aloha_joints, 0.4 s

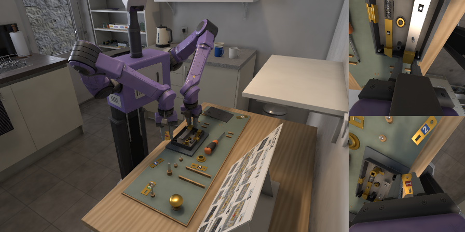R joints 140 29 40 130 -46 -61 -54, 367 -121 74, 0 0 -100, -62 -79 0, 26. L joints 134 8 46 116 -36 -66 15, 372 61 52, -4 17 -99, -98 -20 1, 24. Torso joints 735. Base. Camera 984 -720 679, -59 63 -50, 74 67 -3
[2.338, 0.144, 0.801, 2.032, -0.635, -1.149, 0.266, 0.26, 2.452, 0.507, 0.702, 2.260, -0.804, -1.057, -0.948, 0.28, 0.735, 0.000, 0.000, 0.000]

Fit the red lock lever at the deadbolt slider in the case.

[2.316, 0.129, 0.785, 2.029, -0.666, -1.116, 0.269, 0.14, 2.452, 0.507, 0.702, 2.261, -0.804, -1.057, -0.948, 0.17, 0.735, 0.000, 0.000, 0.000]
